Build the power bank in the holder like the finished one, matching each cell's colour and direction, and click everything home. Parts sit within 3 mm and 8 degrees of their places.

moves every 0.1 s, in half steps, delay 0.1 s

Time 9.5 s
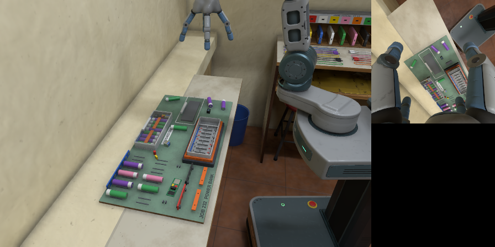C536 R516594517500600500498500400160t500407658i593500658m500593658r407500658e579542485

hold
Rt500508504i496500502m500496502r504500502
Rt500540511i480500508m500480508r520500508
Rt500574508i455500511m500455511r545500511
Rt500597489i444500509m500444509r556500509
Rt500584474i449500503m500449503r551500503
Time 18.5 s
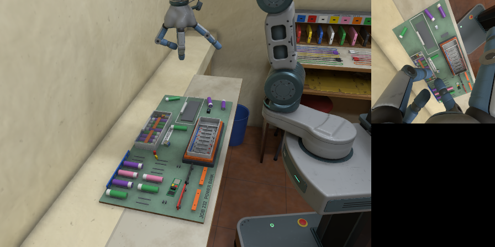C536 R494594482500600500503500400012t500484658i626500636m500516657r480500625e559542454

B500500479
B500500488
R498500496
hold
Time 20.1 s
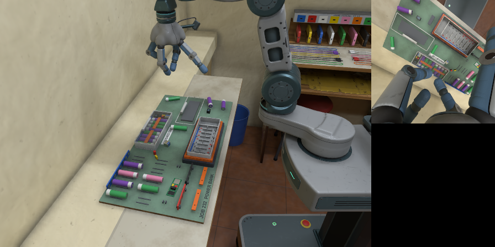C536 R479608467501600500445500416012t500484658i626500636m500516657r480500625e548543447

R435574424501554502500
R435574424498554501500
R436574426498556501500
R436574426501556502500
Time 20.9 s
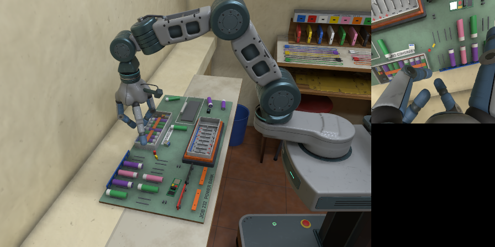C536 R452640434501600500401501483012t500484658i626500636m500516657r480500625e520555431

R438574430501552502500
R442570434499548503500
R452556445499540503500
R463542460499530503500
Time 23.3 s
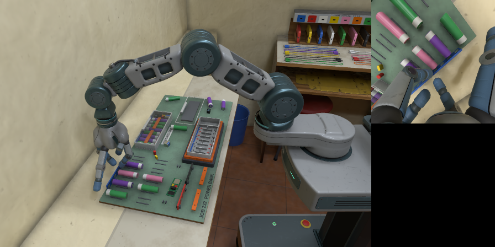C536 R437662417500600500403500525009t500486658i626500636m500514657r480500625e504571420

R502510499
hold
hold
hold
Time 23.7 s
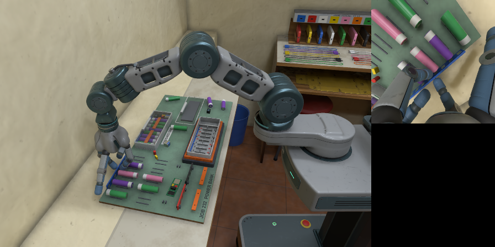C536 R438664417500600500403500525009t500486658i626500636m500514657r480500625e504571420

hold
Rt500506499m500494499
hold
hold
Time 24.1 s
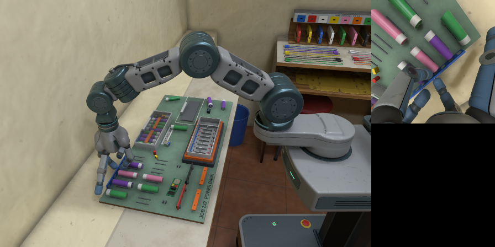C536 R438664417500600500403500525004t500489657i626500636m500511657r480500625e504571420

Rt500503499m500495499
Rt500505498m500493497
Rt500507497m500491496
Rt500508497m500489494
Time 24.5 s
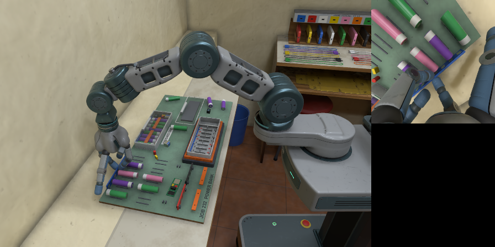C536 R438664417500600500403500525000t500491657i626500636m500510658r480500625e504571420

Rt500509496m500487492
Rt500509495m500485491
hold
hold
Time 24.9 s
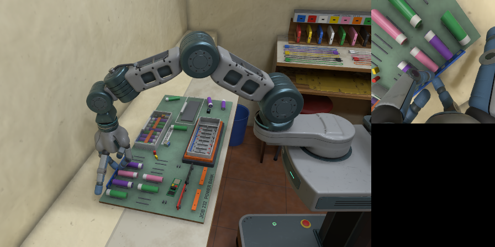C536 R438664417500600500403500525000t500492657i626500636m500509657r480500625e504571420

R504474503
R514452507
R548444522501500502500
R580452538
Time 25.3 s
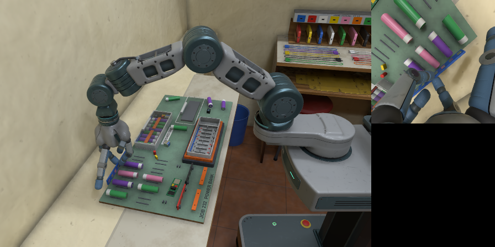C536 R442656419499600500403499525000t500492657i626500636m500509657r480500625e510564421

R602464547501500502500
R611476552
R613484553500500500500
R613488553500500500500
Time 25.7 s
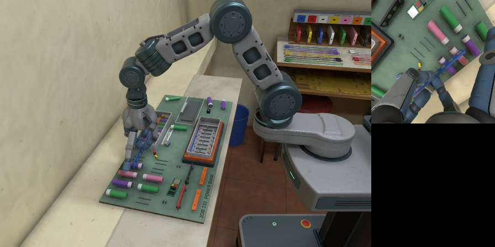C536 R464650430497600501403497525000t500492657i626500636m500509657r480500625e529549428

R613494553501500502500
R613498553
R611502552
R603506549500502500500
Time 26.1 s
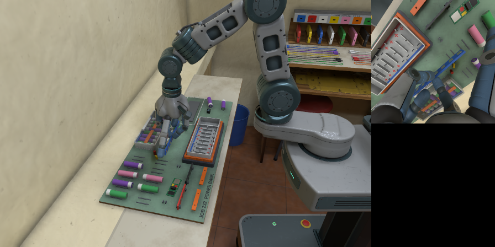C536 R488649442495600501403495525000t500492657i626500636m500509657r480500625e549542433

R582512539
R559514527502500499500e541496516
R531510514
R510504506
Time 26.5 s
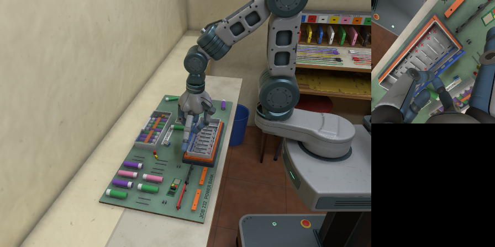C536 R502652448494600502404494526000t500492657i626500636m500509657r480500625e560540436

hold
hold
R500506500
R499512498497500499500
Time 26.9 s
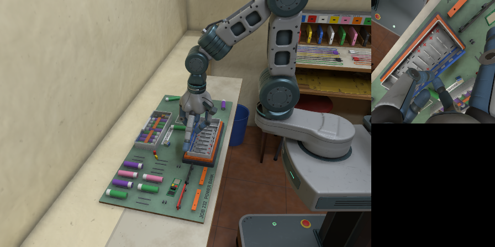C536 R502652448495600502404495526000t500492657i626500636m500509657r480500625e559540437

R499516498
R498514501
R500510500
R499508498
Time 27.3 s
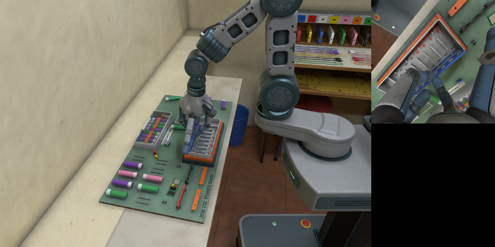C536 R502655448496600500404496526000t500492657i626500636m500509657r480500625e556541437

hold
hold
hold
Rt500492500m500508500
Rt500489500m500510500
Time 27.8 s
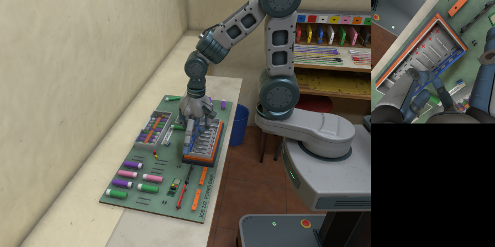C536 R501656448495600500404495526000t500491657i626500636m500510657r480500625e555541437

Rt500486499
Rt500496500m500505501
Rt500503501m500498500
Rt500506501m500496500
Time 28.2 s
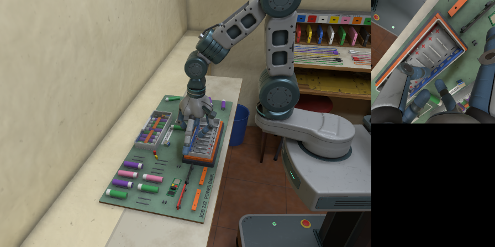C536 R501656448495600500404495526018t500481657i626500636m500518657r480500625e555541437

Rt500505500m500496500
hold
Rt500501500
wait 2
R498484490
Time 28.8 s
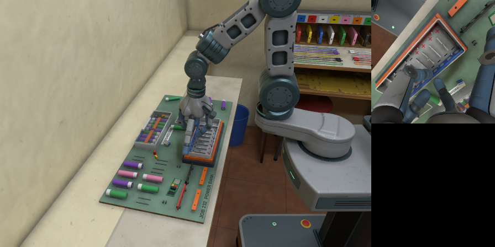C536 R501656448495600500404495526009t500486657i626500636m500514657r480500625e555541437

R495472476
R492476446
R488490417499500498500
R483502399500500496500
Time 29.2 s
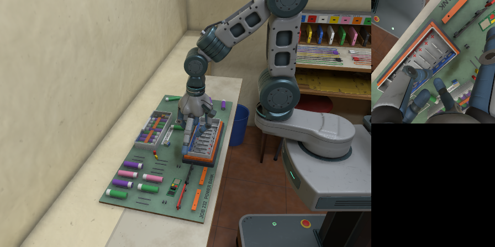C536 R500652440495600500404495526009t500486657i626500636m500514657r480500625e558540432

R484508395500500496500
R485514399500500496500
R487518407498500496500
R490522427
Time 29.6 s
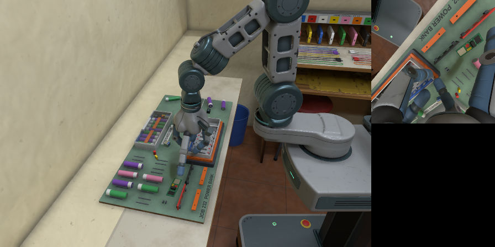C536 R497654418499600501403499526009t500486657i626500636m500514657r480500625e551541422

R493524452499500498500
R496516478
hold
hold
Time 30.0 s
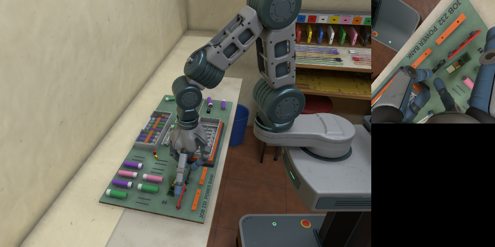C536 R496658409500600501404500526009t500486657i626500636m500514657r480500625e546542418

hold
R500516500
R501530502
R501530502
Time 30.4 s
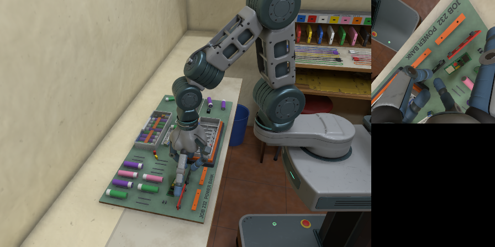C536 R496660409500600500404500526009t500486657i626500636m500514657r480500625e544542418

R501520502
R500510500
hold
hold
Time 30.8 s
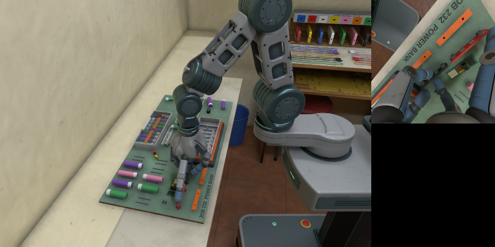C536 R496664409500600500404500526009t500486657i626500636m500514657r480500625e541543418

hold
Rt500506499m500493499
hold
hold
Rt500504499m500496498
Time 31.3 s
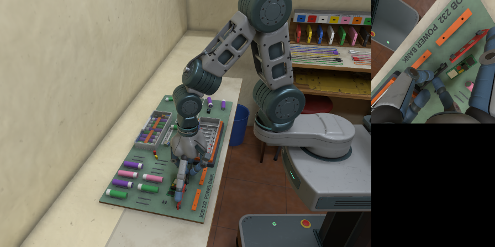C536 R496664409500600500404500526001t500490657i626500636m500510658r480500625e541543418

Rt500505499m500493497
Rt500507498m500491495
Rt500508497m500489494
Rt500508495m500487492
Rt500508494m500485491
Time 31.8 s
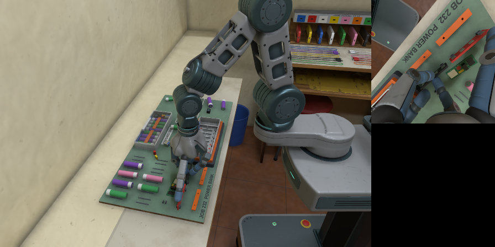C536 R496664409500600500404500526000t500492658i626500636m500510658r480500625e541543418

hold
hold
R501474502
R503444507
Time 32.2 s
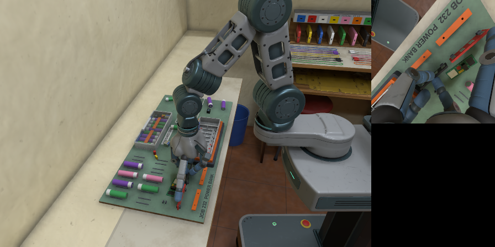C536 R496662409500600500404500526000t500491657i626500636m500509657r480500625e543542418

R517424532497500499500
R532422558495500498500
R546434584495500498500
R557454601494500496500
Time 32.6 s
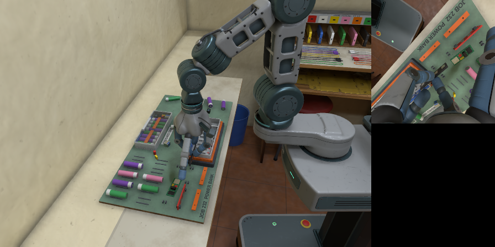C536 R502646420500600498403500526000t500491657i626500636m500509657r480500625e561540426

R561476611494500496500
R564494611494500496500
R562512608494500496500
R555526598494500496500
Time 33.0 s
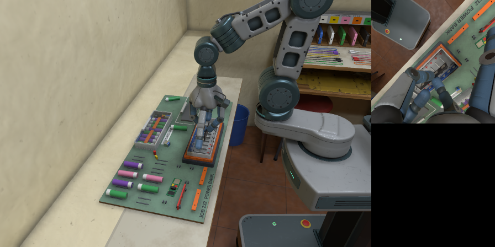C536 R515644443502600493403503526000t500491657i626500636m500509657r480500625e573541435

R539540572e492498544
R522544543e485498549
R511530519e489498534
hold
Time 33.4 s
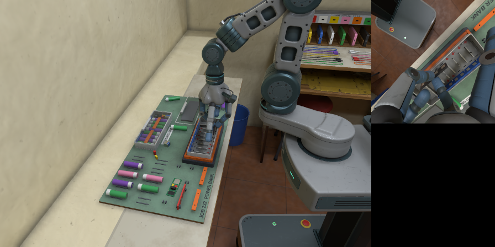C536 R521652454503600491403505526000t500491657i626500636m500509657r480500625e571540444

hold
R499500498500500500500
hold
R499506498
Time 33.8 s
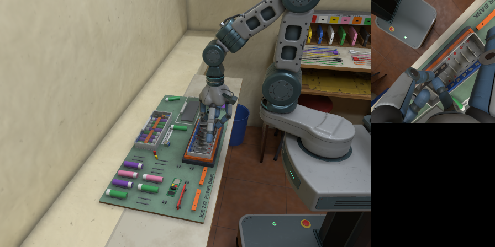C536 R521652454503600491403505525000t500491657i626500636m500509657r480500625e571540444

R501512497e493500512
R501514497e492500517
R500512500e493502514
R500510500e494502510
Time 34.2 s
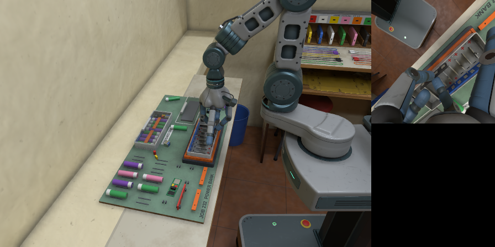C536 R521655454503600491403505526000t500491657i626500636m500509657r480500625e569540446

R500508500e495500509
R502504504e500500509
R504500505e504500509
hold
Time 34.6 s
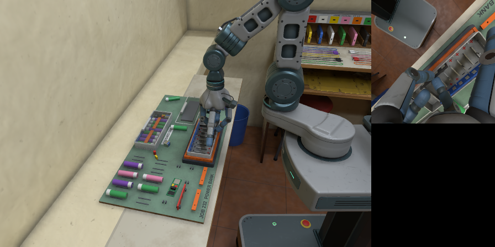C536 R521656454503600491403505525000t500491657i626500636m500509657r480500625e569540448

hold
hold
Rt500488502m500508500
Rt500481503m500510500
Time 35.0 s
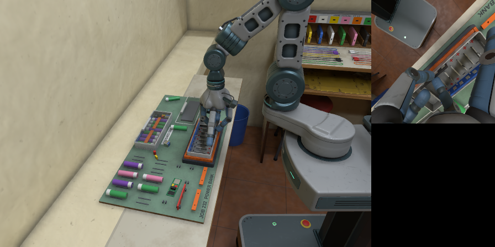C536 R521656455503600491403505525001t500490657i626500636m500509656r480500625e569540448

Rt500478503m500510500
Rt500494501m500504501
Rt500508499m500498501
Rt500513498m500496501
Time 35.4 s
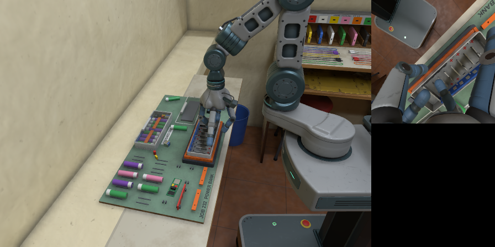C536 R521656455503600491403505525023t500476659i626500636m500517657r480500625e569540448

Rt500510498
hold
Rt500503500
hold
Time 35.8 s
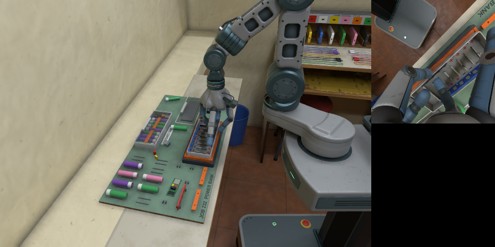C536 R521656455503600491403505525009t500486658i626500636m500514658r480500625e569540448

hold
R494484487
R486468471e521500497
R471472439503500501500e507500501
R456488412e478502501
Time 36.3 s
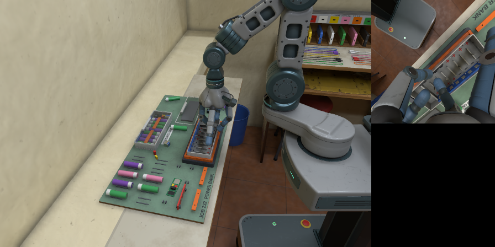C536 R519651450503600491403505526009t500486658i626500636m500514658r480500625e572540448

R447502392503500501500e452504492
R446508386505500502500e441506473
R448510385
R447512383504500503500
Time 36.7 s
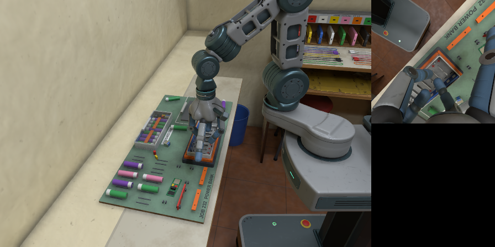C536 R509652427502600495403503526009t500486658i626500636m500514658r480500625e559541442

R446514386504500503500
R447514388504500503500
R449516392
R452516399504500503500
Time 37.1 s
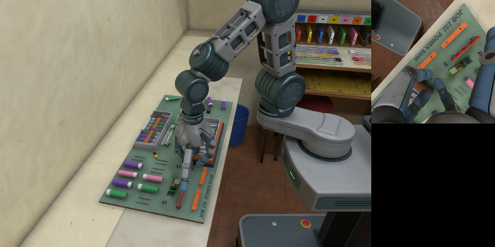C536 R497655403501600498404502526009t500486658i626500636m500514658r480500625e545544426

R461512417
R470508437
R485504467501500502500
R496502491
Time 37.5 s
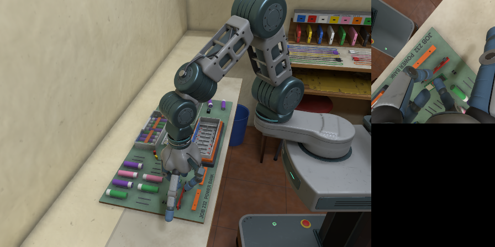C536 R490657386501600500404501526009t500486658i626500636m500514658r480500625e537547416

hold
hold
hold
hold
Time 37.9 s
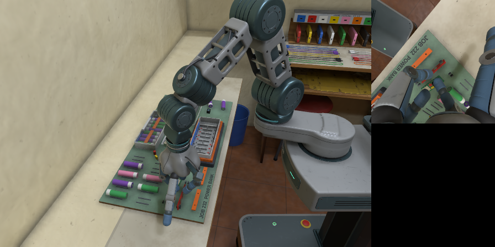C536 R490658386500600500404500526009t500486658i626500636m500514658r480500625e538547416

R500516500
R500530500
R500530500
R501520502
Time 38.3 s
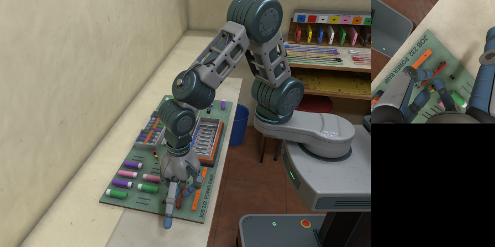C536 R490662386500600500404500526009t500486658i626500636m500514658r480500625e535549414

R501510502
hold
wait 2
Rt500506499m500493499
hold
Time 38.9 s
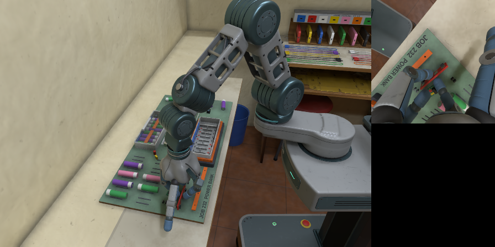C536 R490664386500600500404500526008t500487658i626500636m500514658r480500625e535549414

hold
Rt500503499m500495498
Rt500505498m500493496
Rt500506496m500491494
